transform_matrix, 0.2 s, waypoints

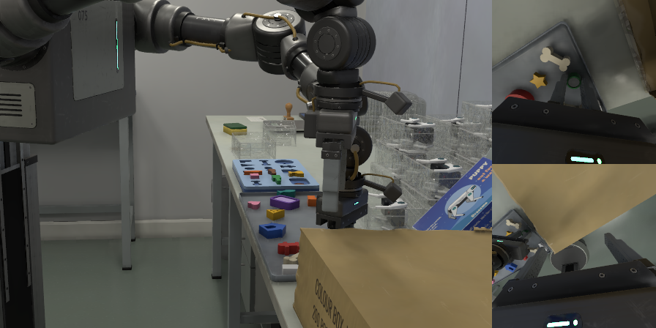R 582 -207 204, 0 0 -100, 0 -100 0, 110. L 582 -7 28, 0 0 -100, -36 -93 0, 26. Camera 656 -1138 452, -21 95 -22, 98 22 2
right matrix: 1.000 -0.001 0.000 0.582 -0.001 -1.000 0.000 -0.207 0.000 0.000 -1.000 0.204; gripper: 0.110
left matrix: 0.933 -0.361 -0.002 0.582 -0.361 -0.933 -0.002 -0.007 -0.001 0.002 -1.000 0.028; gripper: 0.026

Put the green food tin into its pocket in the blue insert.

right matrix: 1.000 -0.002 0.000 0.582 -0.002 -1.000 0.000 -0.206 0.000 0.000 -1.000 0.204
left matrix: 0.932 -0.362 -0.002 0.582 -0.362 -0.932 -0.002 -0.007 -0.001 0.003 -1.000 0.034; gripper: 0.000
